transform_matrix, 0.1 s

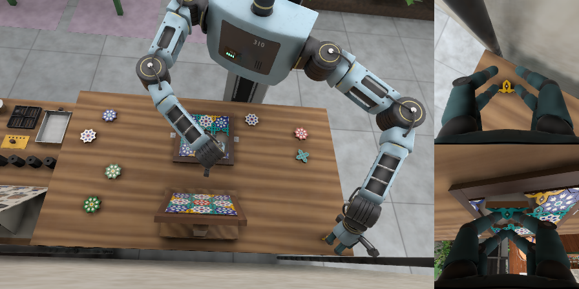R 375 27 63, -48 -14 -87, 28 -96 0, 12, tips 19 -13 131, 19 15 131, -19 6 130, -19 -6 130. L 486 566 55, 23 30 -93, 79 -61 0, 26, tips 19 21 131, 19 -21 131, -19 -22 131, -19 22 131. Base. Camera 733 147 897, -41 -12 -91, -44 89 8
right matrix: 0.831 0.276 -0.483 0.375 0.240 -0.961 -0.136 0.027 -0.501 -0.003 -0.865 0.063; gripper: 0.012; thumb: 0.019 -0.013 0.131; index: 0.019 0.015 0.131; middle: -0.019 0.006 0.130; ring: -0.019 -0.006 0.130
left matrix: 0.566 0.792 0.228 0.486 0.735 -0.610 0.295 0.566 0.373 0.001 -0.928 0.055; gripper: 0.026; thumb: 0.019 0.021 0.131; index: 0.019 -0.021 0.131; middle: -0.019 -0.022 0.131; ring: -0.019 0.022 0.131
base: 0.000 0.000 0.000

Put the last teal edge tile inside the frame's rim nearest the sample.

right matrix: 0.792 0.405 -0.458 0.370 0.352 -0.914 -0.200 0.026 -0.499 -0.002 -0.866 0.059; gripper: 0.000; thumb: 0.019 -0.003 0.127; index: 0.019 0.000 0.125; middle: -0.019 -0.008 0.123; ring: -0.019 0.008 0.123
left matrix: 0.566 0.792 0.228 0.486 0.735 -0.611 0.295 0.565 0.373 0.001 -0.928 0.056; index: 0.019 -0.022 0.131
